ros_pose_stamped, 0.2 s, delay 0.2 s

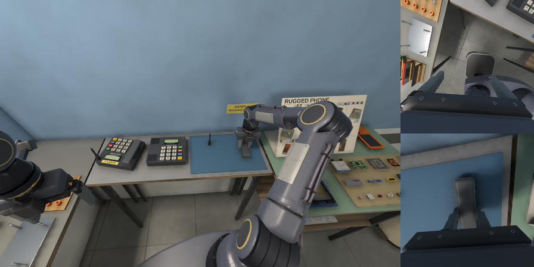R 489 -450 24, 0 0 -100, -35 -94 0, 37. L 300 231 289, 0 0 -100, 0 -100 0, 110. Base. Camera 48 -30 702, 65 -25 -72, -35 -94 0
right_pose: {position: {x: 0.4891, y: -0.4499, z: 0.0241}, orientation: {x: -0.984, y: 0.179, z: 0.002, w: 0.000}}
right_gripper: {position: 0.0372}
left_pose: {position: {x: 0.2997, y: 0.2309, z: 0.2895}, orientation: {x: -1.000, y: 0.000, z: 0.001, w: 0.001}}
left_gripper: {position: 0.1100}
base: {forward: 0.0000, left: 0.0000, turn_left: 0.000}

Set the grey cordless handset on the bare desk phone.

right_pose: {position: {x: 0.5029, y: -0.4066, z: 0.0870}, orientation: {x: -0.984, y: 0.177, z: 0.002, w: 0.001}}
right_gripper: {position: 0.0275}
left_pose: {position: {x: 0.2996, y: 0.2310, z: 0.2896}, orientation: {x: -1.000, y: 0.000, z: 0.001, w: 0.001}}
base: {forward: 0.0001, left: 0.0000, turn_left: 0.000}
